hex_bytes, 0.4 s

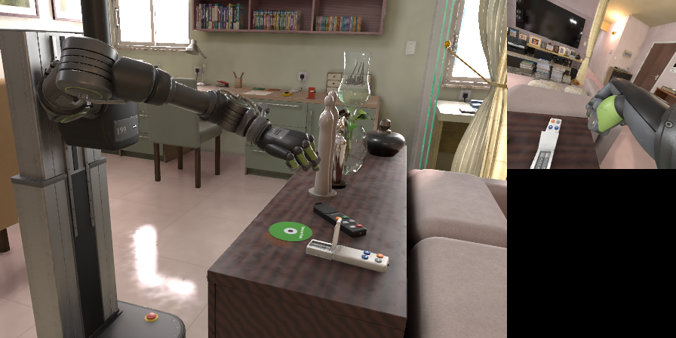R 136 249 812, 56 82 8, 62 -36 -69, 0, tips 23 47 76, 21 53 110, 6 50 71, -12 46 64, -27 43 58. Camera 483, 1 30 95, 100 -3 0

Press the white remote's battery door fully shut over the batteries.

8DD803B6E8726244E8FFF800800800800800800800800800800800800800800800
